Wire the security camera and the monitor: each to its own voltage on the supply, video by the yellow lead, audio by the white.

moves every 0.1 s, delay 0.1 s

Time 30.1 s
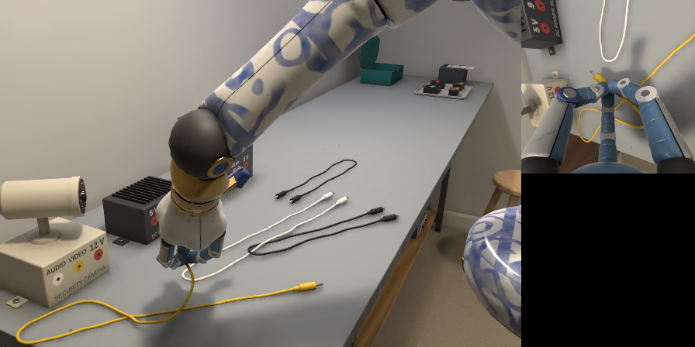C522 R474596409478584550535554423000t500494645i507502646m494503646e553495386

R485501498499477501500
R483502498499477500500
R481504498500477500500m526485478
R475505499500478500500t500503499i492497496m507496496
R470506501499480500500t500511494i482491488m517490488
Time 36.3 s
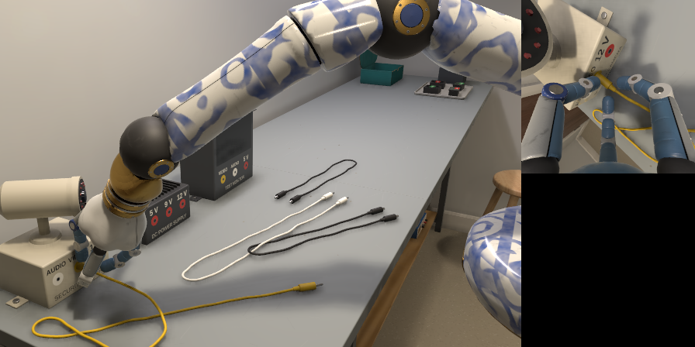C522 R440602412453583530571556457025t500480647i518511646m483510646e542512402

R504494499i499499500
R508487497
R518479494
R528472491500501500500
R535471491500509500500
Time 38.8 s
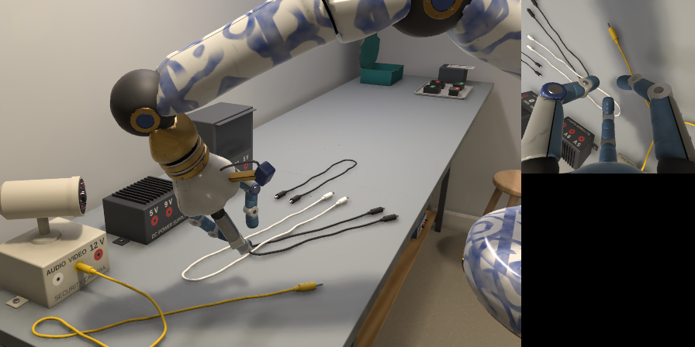C522 R495587411540584537438555444027t500478647i519511647m481511646e546505392

R525518507500526500500
R525524507500520500500
R523527506499511500500
R517523505
R510516503500501500500
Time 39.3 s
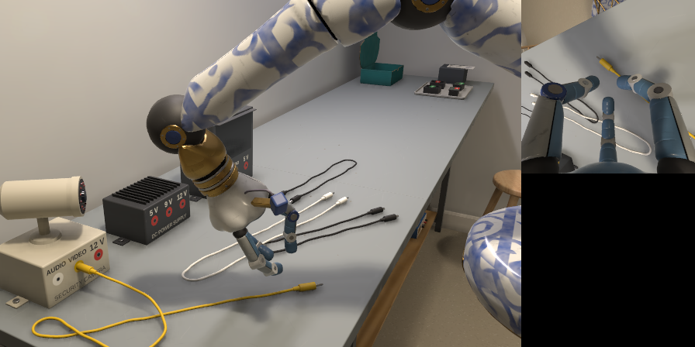C522 R509598414552584517420554475027t500478647i519511647m481511646e546503398

R504509501e500502496
R501503500
hold
hold
R503507501t500502500i498499500m501499500
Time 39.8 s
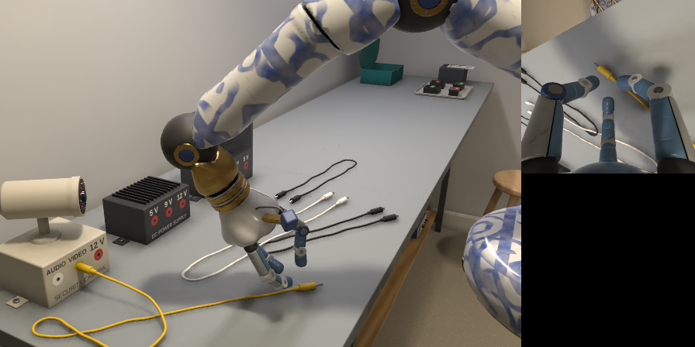C522 R513604415552584515419554477027t500478647i519511647m481511646e545504398

R506514501500499500500t500505500i495497500m504498500
R506514501t500505500
R506511501t500505500i495497500m504498500
R504507502t500505500i495497500m504497500
R503504501t500505500i495497500m504497500
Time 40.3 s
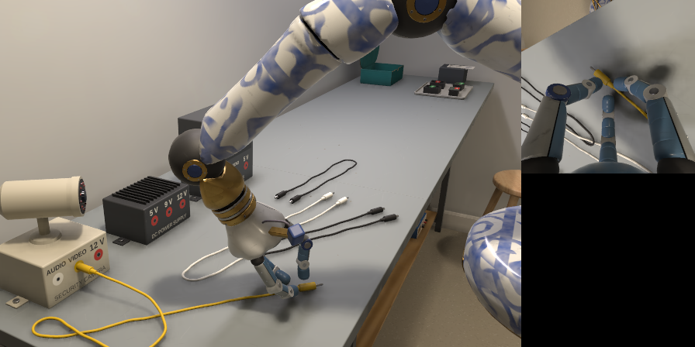C522 R515610415552584516420555476019t500483647i515508647m484510646e544506397

Rt500505500i495497500m504497500
R501501500t500505500i495498500m504498500
Rt500505500i495498500m504498500
Rt500500499i499500499m504498500
Rt500499499i500500499m504498500
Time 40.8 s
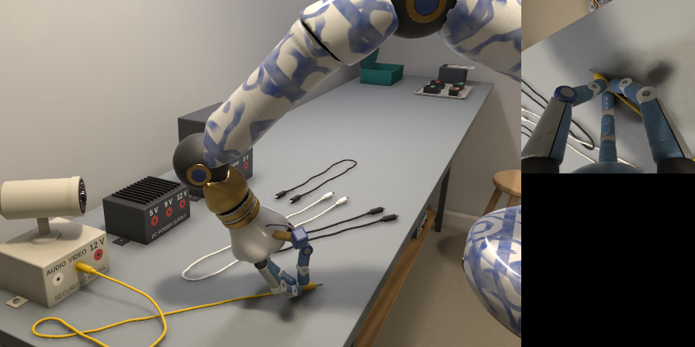C522 R516611415552584516420555476005t500489647i509505647m490505646e544506398

Rt500503498i496498498m501500499
Rt500509497i490495495m507497496
R500499500
R500496500
R500491500
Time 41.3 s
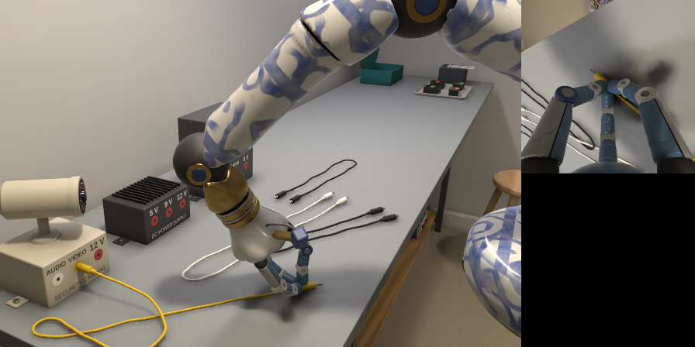C522 R516611415552584516420555476001t500491646i507503646m492504646e544506398

R500486500i492496495m506497496
R500484500t500506497i491495495m507496496
R500485500t500507496i490494494m508495495
R500489500t500508496i489494493m510495494
R500494501t500509495i488493492m511494493
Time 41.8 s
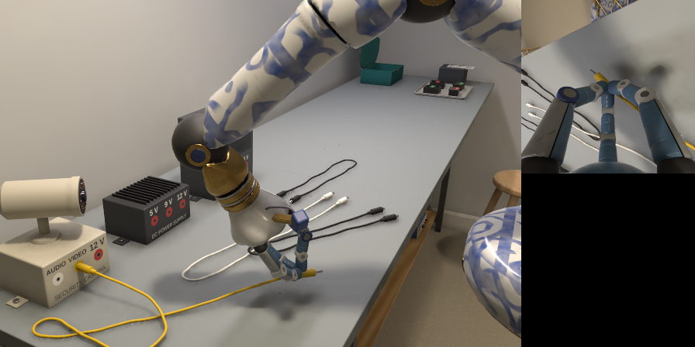C522 R516604415552584516419554476000t500493646i506503646m493504646e547501398

Ri487492492m512494493
Rt500510495i485492491m513493492
Rt500511494i484491490m514493491
Ri483491489m515492490
R499495506t500512493i482490488m516491489
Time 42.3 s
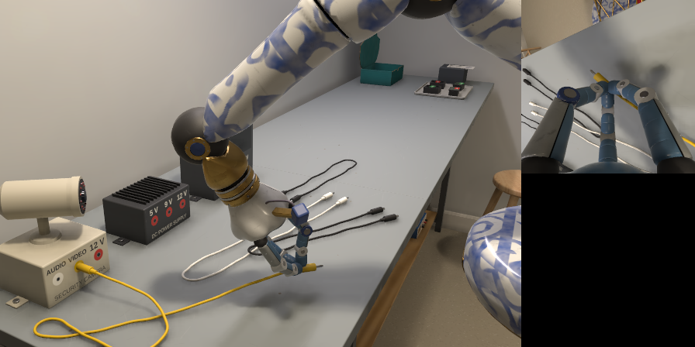C522 R516603416552584516420554476000t500493646i506503646m493504646e547500398

R498490513500499500500t500513492i481490487m517491488
R498488524500493500500t500514492i480489486m518490488
R497489533500487500500t500515491i480489485m519490487
R497492533500482500500
R498494529500478500500t500516490i478488483m521489485
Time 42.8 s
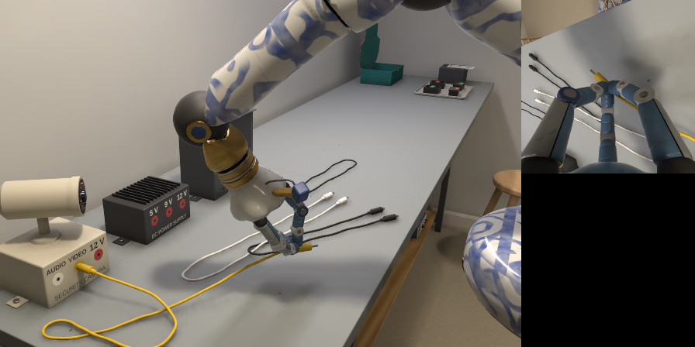C522 R514598426550584521422554468000t500494646i506503646m493503646e548498401

R499496523500477500500t500517490i477487482m522488484
R499497521500476500500t500518489i476487481m522488483
R499498520501476500500t500518488i475486480m523487482
R499498519501477500500t500519488i474486479m524487481
R499498519500477500500t500520487i473485478m525486480
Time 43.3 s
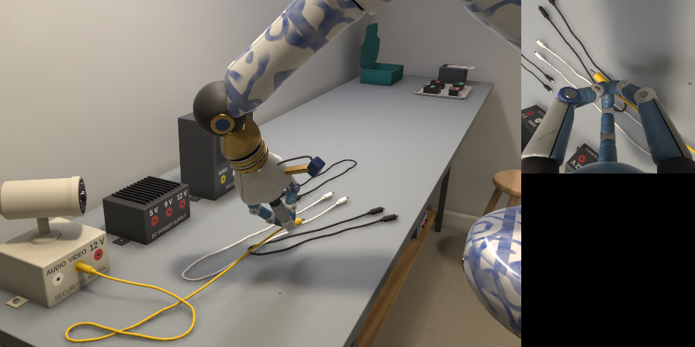C522 R513596440537584540443554438000t500494645i506503646m493503646e552492402

R499499519500476501500i472485477m526486479
R499499519500477501500t500520486m526486478
R499499519500477500500
R499500520500477500500
R499500519501477501500
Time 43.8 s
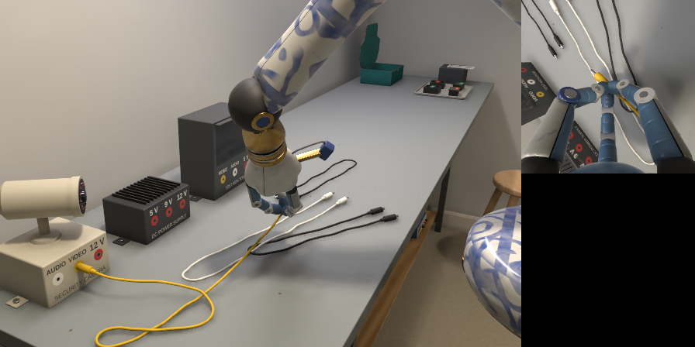C522 R512596450518584551472554421000t500495645i506503646m493503646e557485404

R498500520501477501500e509491501
R498499521500477500500e508492504
R499500520500478500500
R498500520500477500500t500520487
R498501520500477500500
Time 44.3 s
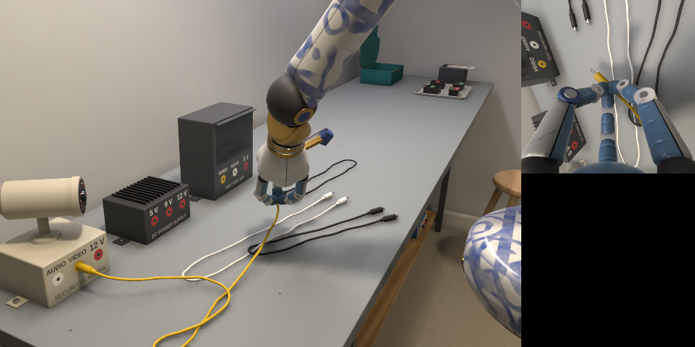C522 R510596463492584554513554417000t500495645i506503646m493503646e562480407

R498501521500477501500
R497500521500477501500
R497501521500477500500
R496502521500477500500
R495501522500478501500
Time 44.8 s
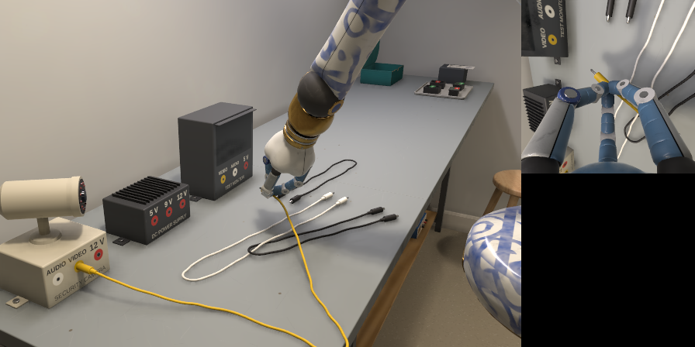C522 R508596473472584546544554429000t500495645i506503646m493503646e563480412

R493501525500478501500e492511514
R491502530500477500500e494512528
R487504537500481501500e492517532
R483506538500487501500e489523531
R481506533500493500500
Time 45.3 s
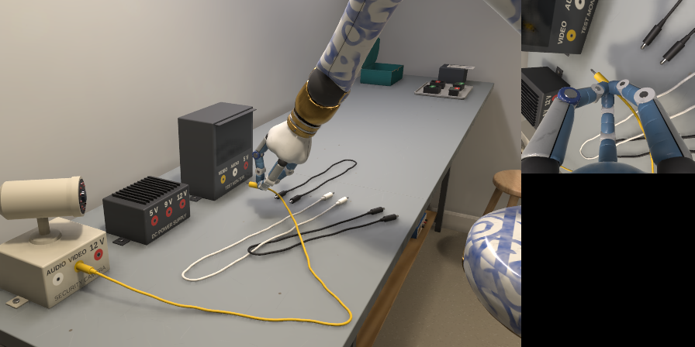C522 R504598486455584530571554454000t500495645i506503646m493503646e559487422

R481506525
R484504516500500501500
R489503510
R494501505t500518489i475485480m523487482
Rt500514492i480488485m519490486
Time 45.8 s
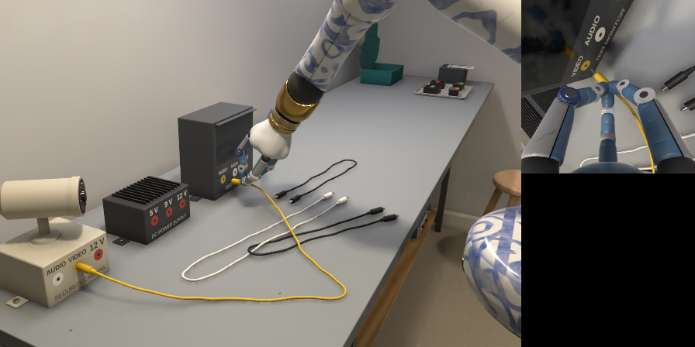C522 R495602500453585525575553460000t500495645i506503646m493503646e554497430

hold
hold
hold
hold
R499499500
R499499501
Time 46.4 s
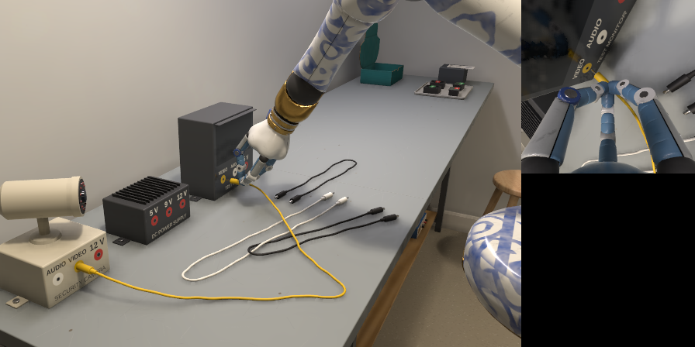C522 R494602501453584525574554460000t500494645i506503646m493504646e554497430

hold
hold
hold
hold
R500501499502498503500
